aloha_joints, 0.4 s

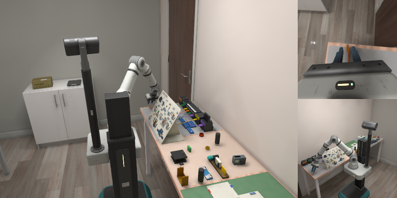R joints 44 37 107 63 31 -109, 554 -342 61, 55 10 -83, 18 -98 0, 26. Torso joints 453. Base. Camera -1306 59 900, 90 -19 -39, -22 -98 -3
[0.776, 0.642, 1.863, 1.098, 0.539, -1.899, 0.24, 0.453, 0.000, 0.000, 0.000]

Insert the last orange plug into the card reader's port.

[0.769, 0.690, 1.852, 1.157, 0.520, -1.961, 0.24, 0.453, 0.000, 0.000, 0.000]
